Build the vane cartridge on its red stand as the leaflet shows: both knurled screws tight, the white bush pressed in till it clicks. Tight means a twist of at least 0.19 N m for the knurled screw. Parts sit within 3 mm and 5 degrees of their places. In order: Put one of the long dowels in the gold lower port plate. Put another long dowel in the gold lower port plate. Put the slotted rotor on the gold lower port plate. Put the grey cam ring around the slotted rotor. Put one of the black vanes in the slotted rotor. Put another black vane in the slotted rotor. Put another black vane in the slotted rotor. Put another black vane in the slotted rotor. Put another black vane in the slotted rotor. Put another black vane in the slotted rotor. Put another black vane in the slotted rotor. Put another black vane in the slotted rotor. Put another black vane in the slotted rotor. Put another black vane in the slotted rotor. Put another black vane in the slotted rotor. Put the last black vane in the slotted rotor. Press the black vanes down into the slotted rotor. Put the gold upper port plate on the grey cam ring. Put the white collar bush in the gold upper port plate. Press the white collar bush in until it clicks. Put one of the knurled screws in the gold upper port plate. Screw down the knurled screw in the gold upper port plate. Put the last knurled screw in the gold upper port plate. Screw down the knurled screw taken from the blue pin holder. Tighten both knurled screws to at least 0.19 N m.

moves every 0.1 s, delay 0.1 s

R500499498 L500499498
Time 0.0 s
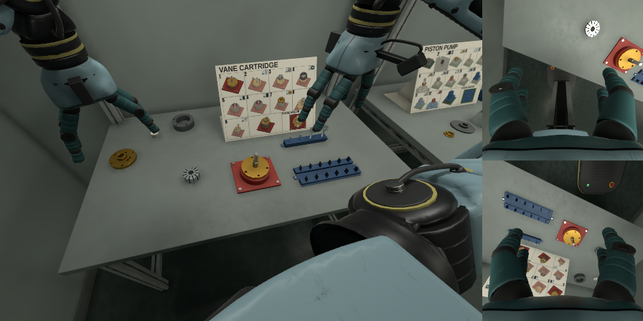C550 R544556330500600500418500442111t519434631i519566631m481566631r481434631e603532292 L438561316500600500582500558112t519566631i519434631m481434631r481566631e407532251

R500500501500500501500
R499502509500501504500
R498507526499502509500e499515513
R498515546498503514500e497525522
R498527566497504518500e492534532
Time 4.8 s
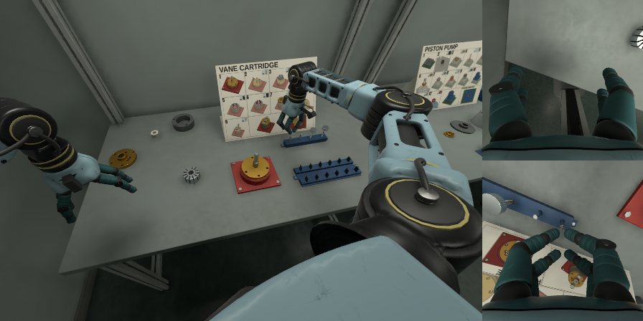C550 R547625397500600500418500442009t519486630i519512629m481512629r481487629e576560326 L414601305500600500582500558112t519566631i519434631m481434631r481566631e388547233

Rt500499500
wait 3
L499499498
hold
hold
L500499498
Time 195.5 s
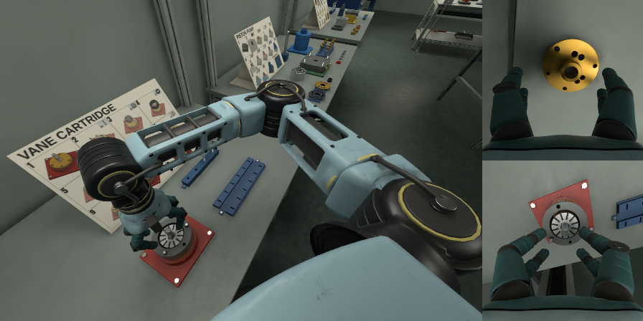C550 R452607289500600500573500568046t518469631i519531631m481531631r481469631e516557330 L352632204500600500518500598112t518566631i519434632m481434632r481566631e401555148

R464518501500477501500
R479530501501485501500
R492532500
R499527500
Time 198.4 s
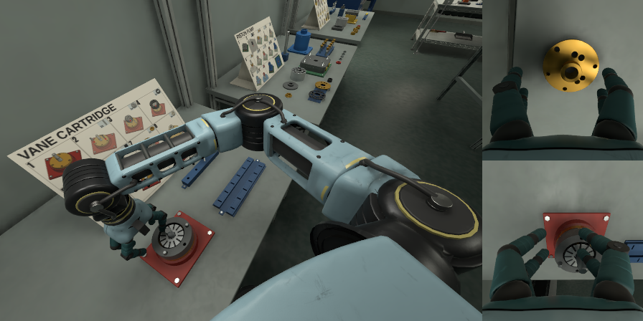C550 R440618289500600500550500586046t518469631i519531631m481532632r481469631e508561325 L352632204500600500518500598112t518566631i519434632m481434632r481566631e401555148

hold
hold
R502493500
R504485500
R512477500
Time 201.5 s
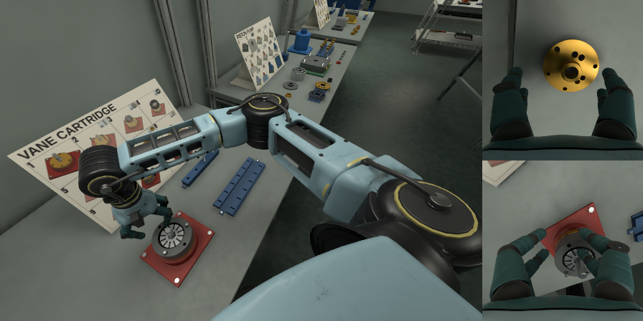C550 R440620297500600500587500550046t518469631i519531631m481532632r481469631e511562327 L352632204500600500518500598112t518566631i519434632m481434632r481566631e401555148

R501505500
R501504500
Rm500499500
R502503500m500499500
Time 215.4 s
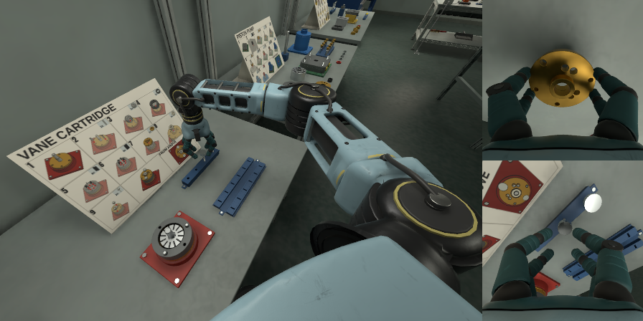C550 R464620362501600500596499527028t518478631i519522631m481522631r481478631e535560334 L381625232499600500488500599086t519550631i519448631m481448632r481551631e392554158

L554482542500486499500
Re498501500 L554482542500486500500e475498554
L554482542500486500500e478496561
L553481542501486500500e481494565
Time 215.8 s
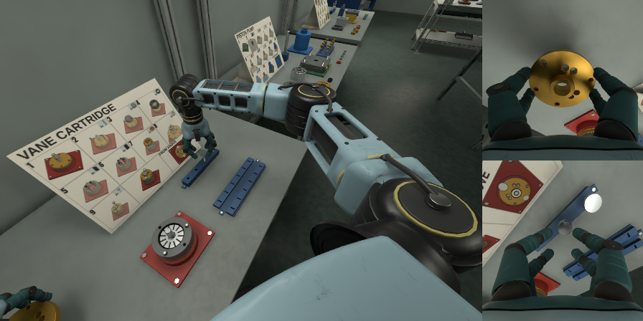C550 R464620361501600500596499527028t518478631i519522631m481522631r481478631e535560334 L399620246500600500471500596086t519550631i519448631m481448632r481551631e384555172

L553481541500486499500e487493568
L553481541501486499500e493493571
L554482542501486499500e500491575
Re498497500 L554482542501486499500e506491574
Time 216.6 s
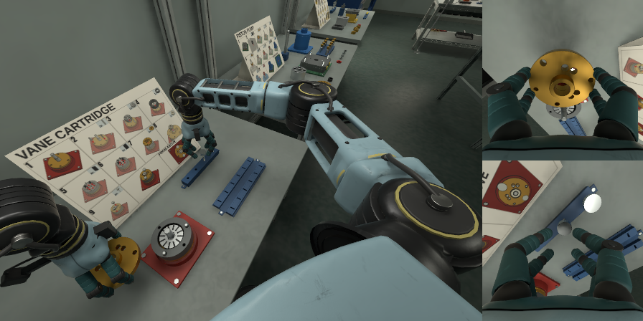C550 R464619361501600500596499527028t518478631i519522631m481522631r481478631e535559334 L431610272499600499443500582086t519550631i519448631m481448632r481551631e382549219

L550496538501487499500
L539507530501489499500i501541496m501540496r501461495
L527517520501492499500
L514521510
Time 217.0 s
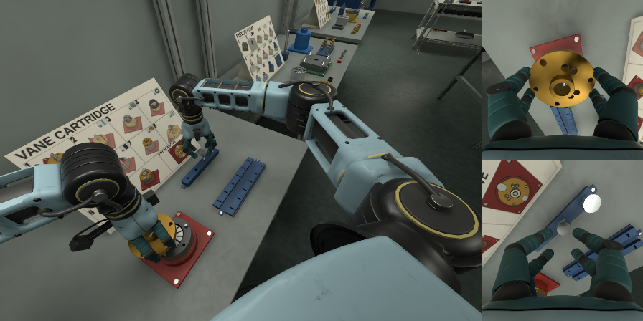C550 R464619361500600500596500527028t518478631i519522631m481522631r481478631e535559334 L449609287499600499429500570086t519550631i519448631m481448632r481551632e391549238

L505518503i501541496m501540496r501461496
L501512500i501541496m501541496r501461496
L500504499501500500500i501541496m501541496r501461496
Li501541496m501540496r501461496
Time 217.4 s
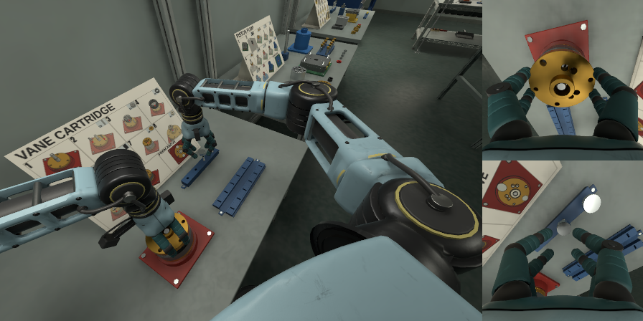C550 R464619361500600500596500527028t518478631i519522631m481522631r481478631e535559334 L453616290500600499426501568086t519550631i519448631m481448632r481550631e394552242

Li501541496m501540496r501461496
Li501541496m501540496r501461496
Li501541496m501540496r501461496
Li501541496m501540496r501461496
Li502541496m502540496r502461496
Li502541496m502540496r502461496
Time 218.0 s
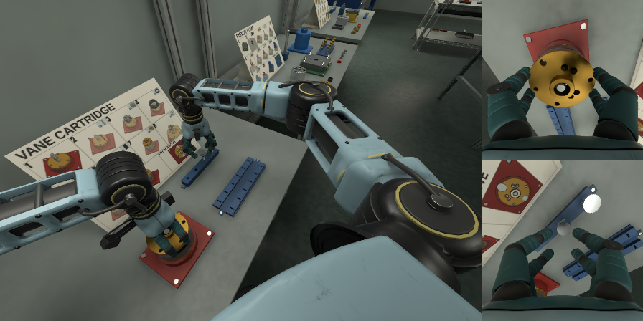C550 R464619361500600500596500527028t518478631i519522631m481522631r481478631e535559334 L453616290500600500426500568086t519550631i519448631m481448632r481550631e394552242

Li502541496m502540496r502461496
Li502541496m502540496r502461496
Li502541496m502540496r502461496
Lt499473499i502541496m502540496r502461496
Li502541496m502540496r502461496
L500497498i502541496m502540496r502461496
Li502541496m502540496r502461496
Li502541496m502540496r502461496
Li502541496m502540496r502461496
Li502541496m502540496r502461496
Li502541496m502540496r502461496
Li502541496m502540496r502461496
Li502541496m502540496r502461496
Li502541496m502540496r502461496
Li502541496m502540496r502461496
Li502541496m502540496r502461496
Li502541496m502540496r502461496
Li502541496m502540496r502461496
Li502541496m502540496r502461496
Li502541496m502540496r502461496
Li502541496m502540496r502461496
L501497498i502541496m502540496r502461496
L502497498501500501500i502541496m502540496r502461496
Li502541496m502540496r502461496
L502497498i503541496m503540496r503461496
L501499499i503541496m503540496r503461496
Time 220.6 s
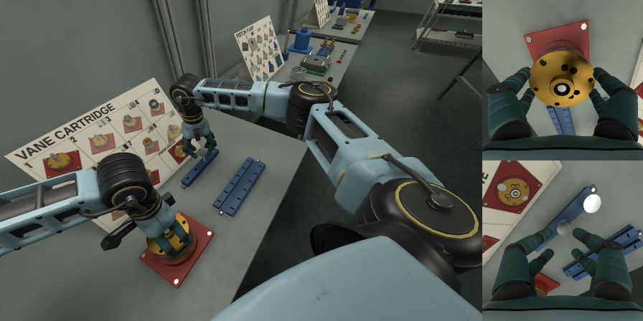C550 R464619361500600500596500527028t518478631i519522631m481522631r481478631e535559334 L453616289499600500426499568086t519550631i519448631m481448632r481550631e394552242

L501501499i503541496m503540496r503461496
L500503499i503541496m503540496r503461496
L500504498i503541496m503540496r503461496
L500504498i503541496m503540496r503461496
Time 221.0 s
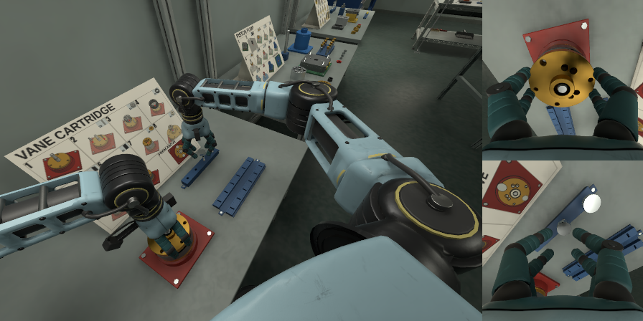C550 R464619361500600500596500527028t518478631i519522631m481522631r481478631e535559334 L453618290499600500426499568086t519550631i519448631m481448632r481550631e394553242

L501503498i503541496m503540496r503461496
L501501499i503541496m503540496r503461496
Li503541496m503540496r503461496
L500498499i503541496m503540496r503461496
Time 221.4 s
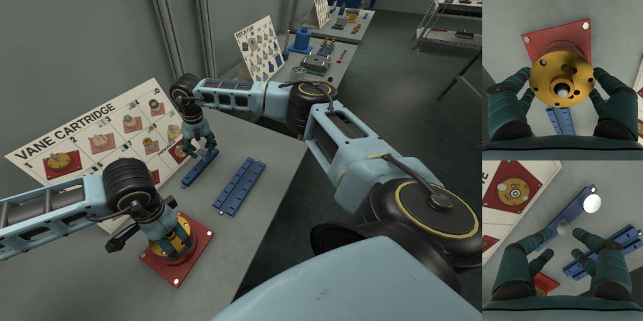C550 R464619361500600500596500527028t518478631i519522631m481522631r481478631e535559334 L453620289499600500426499568086t519550631i519448631m481448632r481550631e395554242

Li503541496m503540496r503461496
Lt498473499i503541496m503540496r503461496
Li503541496m503540496r503461496
L500500499t499486501i502521501m502521501r502480500
Lt501500500i500499500m500501500r500501500
Lt501502500i500498500m500498500r500502500
Lt500504500i500496500m500496500r500504500
Lt500512500i500490500m500490500r500510500
Lt499512500i500489500m500489500r500511500
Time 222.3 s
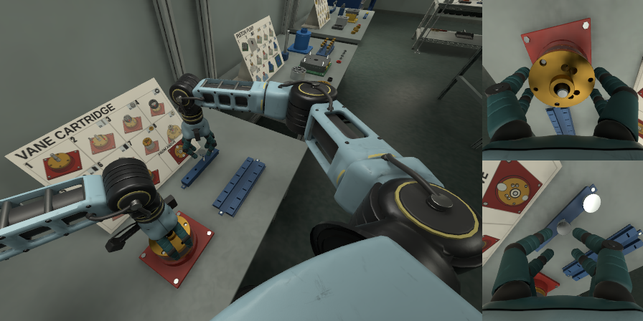C550 R463619361500600500596500527028t518478631i519522631m481522631r481478631e535559334 L453620290499600500426499568092t519553631i519445631m481444631r481553631e394554242

Lt499507500i500495500m500494500r500507500
Lt499501500m500500499
L500495498i500502500m500503500
L500488498t500499500r500499500
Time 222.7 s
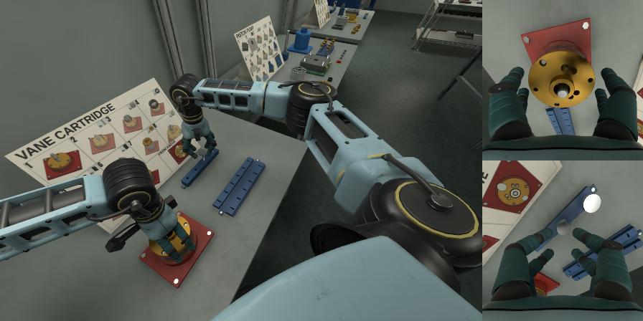C550 R463619361500600500596500527028t518478631i519522631m481522631r481478631e535559334 L453620290499600500426499568111t518563631i519437631m481436631r481563631e394554242

L500480499
L501475499500500499500
L501477499
L500485499
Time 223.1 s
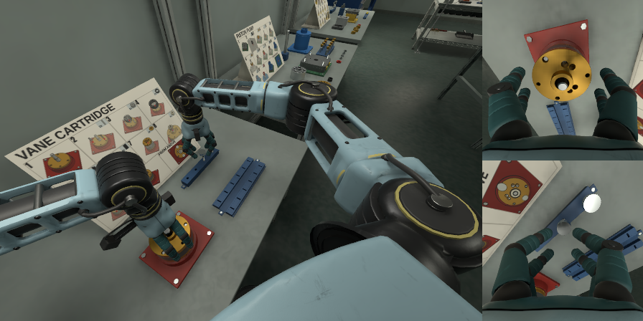C550 R463619361500600500596500527028t518478631i519522631m481522631r481478631e535559334 L453615290499600501426499568109t518562631i519438631m481438631r481562631e394552242

hold
L500498499
hold
hold
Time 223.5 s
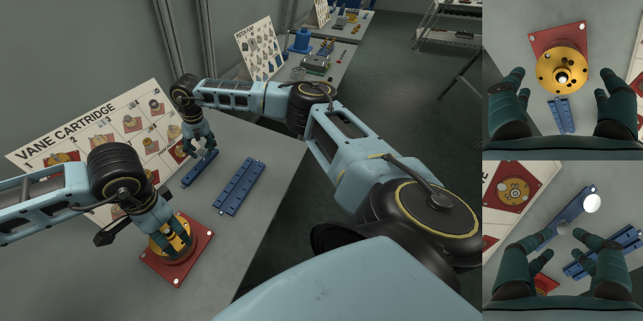C550 R464619361500600500596500527028t518478631i519522631m481522631r481478631e535559334 L453611290500600500426500568109t518562631i519438631m481438631r481562631e394550242

L495494497t500488500i500511500m500511500r500489500
L487488494
L472488489t500488500i500511500m500511500r500489500
L458493483t500489499i500510499m500510499r500490499
L443499478t500488500i500510500m500511500r500490500
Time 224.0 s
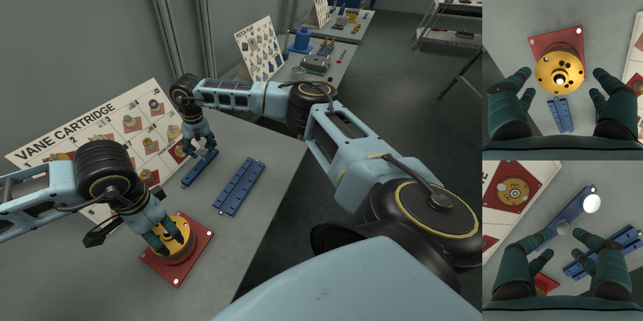C550 R463619361500600500596500527028t518478631i519522631m481522631r481478631e535559334 L449608288500600501426499568087t518551631i519448632m481448632r481552632e391549238

L433503474t500488500i500511500m500511500r500489500
L427508472t500487500i500512500m500512500r500488500e475503436
L425512471t500494500i500511500m500511500r500489500e482504438
L425515471t500495500i500511500m500510500r500490500e487504438
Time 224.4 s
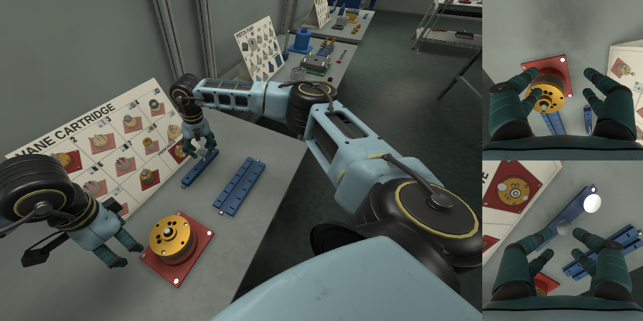C550 R464619361500600500596500527028t518478631i519522631m481522631r481478631e535559334 L429609281501600501426500568061t518536631i519459631m481460631r481540631e382550220

L425516471t500497500i500505500m500505500r500495500
L425517471t500499500i500501500m500501500r500499500
L425517472t500493499i500510498m500510498r500490498
L425518472t500499500i500502500m500502500r500498500
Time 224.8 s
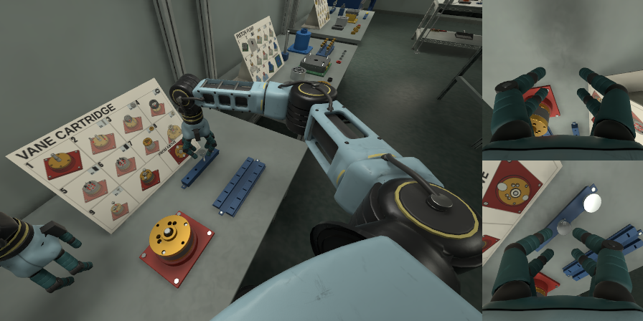C550 R464620361500600500596500527028t518478631i519522631m481522631r481478631e535560334 L404614272501600501426500568048t518531631i519468631m481468631r481532631e378552199

L425518471t500492499i500513498m500512498r500487498
L425518471t500502500i500498500m500498500r500502500
L425518471r500503500
L426517472t500504501
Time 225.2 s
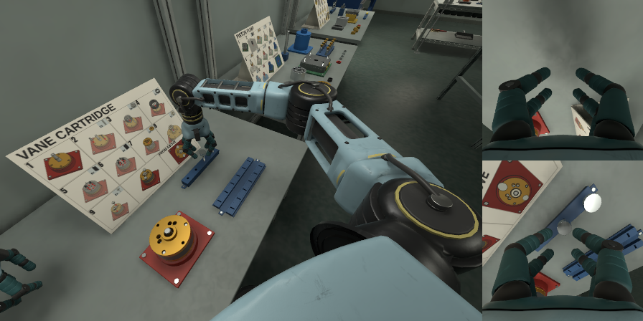C550 R464620361500600500596500527028t518478631i519522631m481522631r481478631e535560334 L378620263501600501426500568034t518526630i519476630m481475630r481524630e379554186

L428517473
L436515476e499500502
L446514479
L461513485
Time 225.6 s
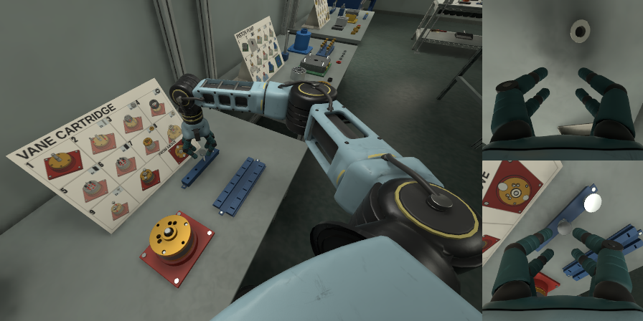C550 R464619361500600500596500527028t518478631i519522631m481522631r481478631e535560334 L354626254502600501426501568044t518530631i519471631m481471631r481529631e380556184

L475513490
L488510495
hold
hold
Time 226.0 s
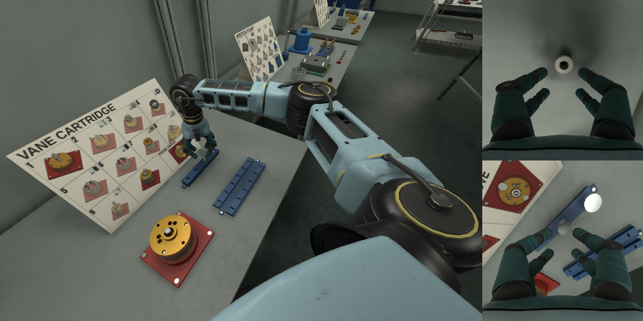C550 R464620361500600500596500527028t518478631i519522631m481522631r481478631e535560334 L343631250501600501426500568044t518530631i519471631m481471631r481530631e380556185

hold
hold
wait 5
L502499501
hold
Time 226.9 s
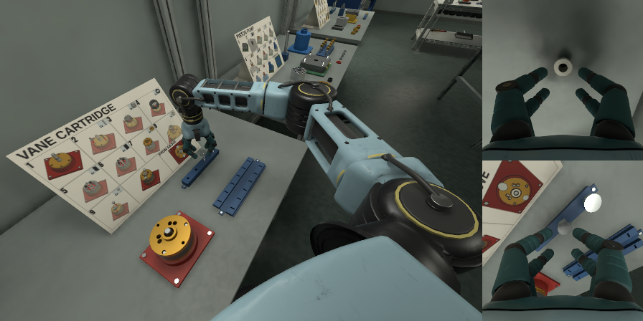C550 R464620361500600500596500527028t518478631i519522631m481522631r481478631e535560334 L343631250500600501426500568044t518530631i519471631m481471631r481530631e380556185

hold
hold
hold
L502506500499501500500
L503513501
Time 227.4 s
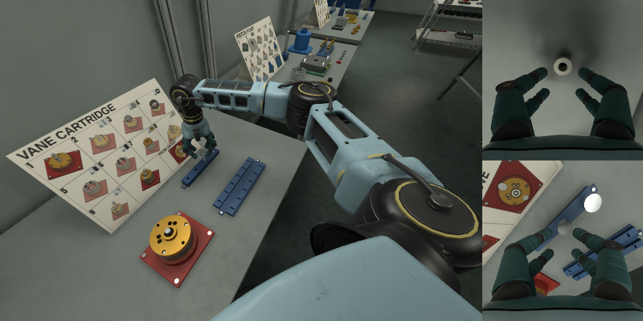C550 R464620361500600500596500527028t518478631i519522631m481522631r481478631e535560334 L343631251500600501426500568044t518530631i519471631m481471631r481530631e380556185

L503518501
L502516501500501501500
L502511500
hold
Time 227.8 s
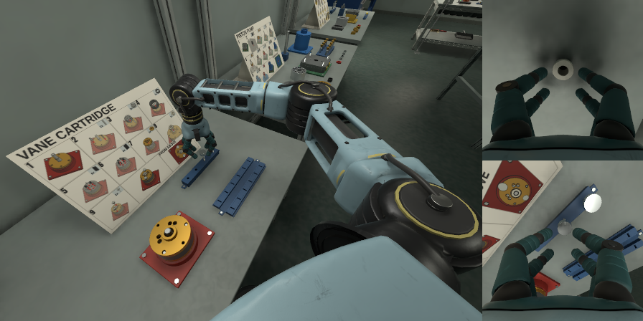C550 R464620361500600500596500527028t518478631i519522631m481522631r481478631e535560334 L343637251500600500427500569044t518530631i519471631m481471631r481530631e380558187

hold
hold
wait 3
Lt500495499i500504500m500504500r500495500
Lt500495499
